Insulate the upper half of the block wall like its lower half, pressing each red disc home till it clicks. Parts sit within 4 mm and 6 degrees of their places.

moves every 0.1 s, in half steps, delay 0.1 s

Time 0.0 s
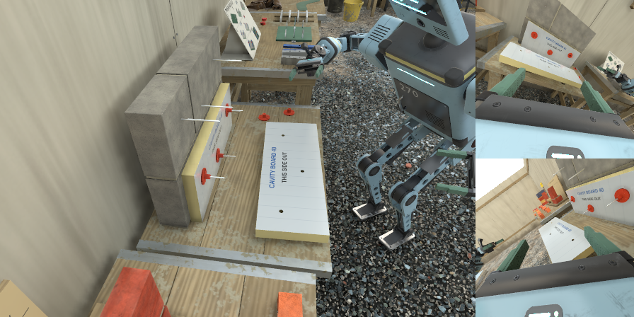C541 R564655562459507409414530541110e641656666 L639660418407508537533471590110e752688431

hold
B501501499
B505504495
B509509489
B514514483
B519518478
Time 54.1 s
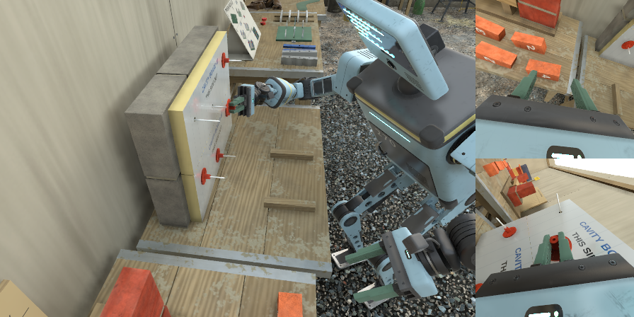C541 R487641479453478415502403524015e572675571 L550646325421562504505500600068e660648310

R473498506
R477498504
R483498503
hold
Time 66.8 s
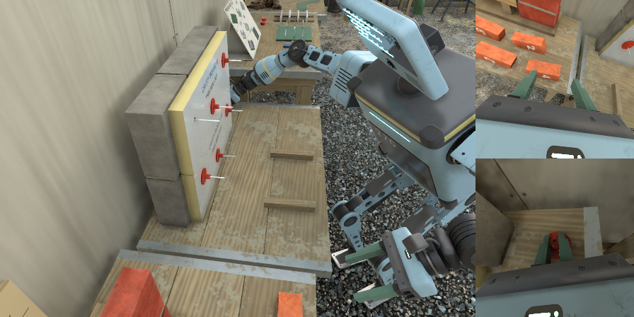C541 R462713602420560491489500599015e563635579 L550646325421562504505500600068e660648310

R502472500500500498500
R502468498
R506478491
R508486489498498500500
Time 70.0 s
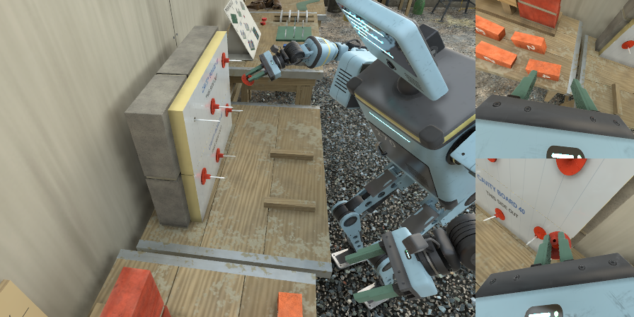C541 R502648550410537476458442569015e623640590 L550647325422562504505500600068e660648310

R481474442525476518500e461490506
R481474442525476518500e459488506
R481474438525478518500e454490507
R482474436526478516500
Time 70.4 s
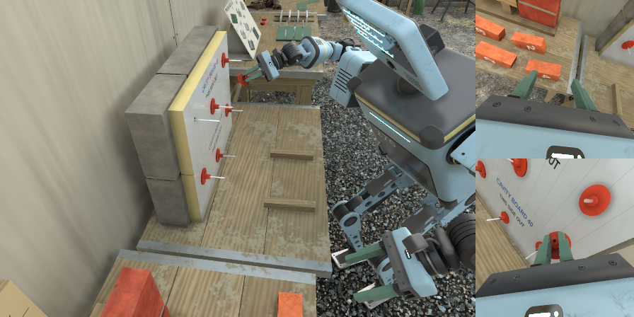C541 R498642537410529467457424549015e614638591 L550646325421562504505500600068e660648310

R482474434526478516500
R482474432525478518500
R485472427525476518500
R486472423525476518500
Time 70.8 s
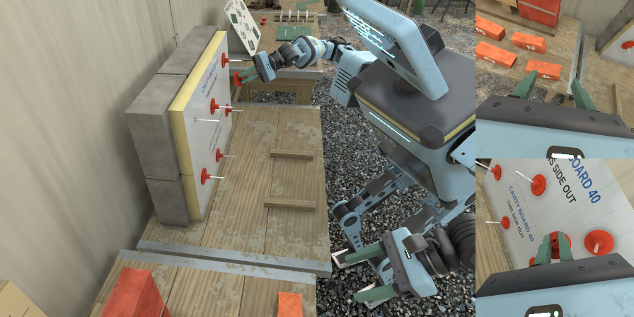C541 R494636522413525458462411526015e603636592 L550646325421562504505500600068e660648310

R487474417524478516500
R490472411525478518500
R493470402525478518500
R497468394524478516500
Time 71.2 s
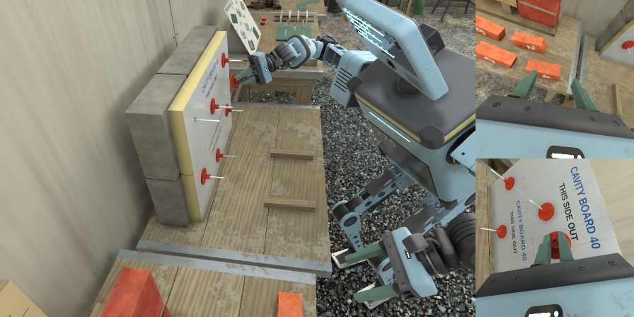C541 R492631507417523448470405505015e587634590 L550646325421562504505500600068e660648310

R502470389520480513500
R505474389518484513500
R509476390515488510500
R511474390513488508500e405476438
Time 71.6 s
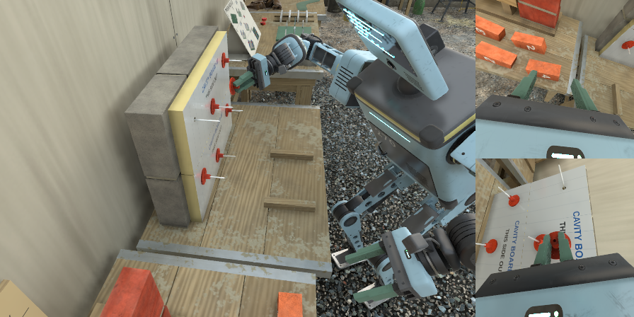C541 R492624481424523439484403483015e567628582 L550646325422562504505500600068e660648310

R511476394513488508500e412478431
R510480400513490508500e422476431
R511480421509492507500e441480440
R507488446505494505500e464486460
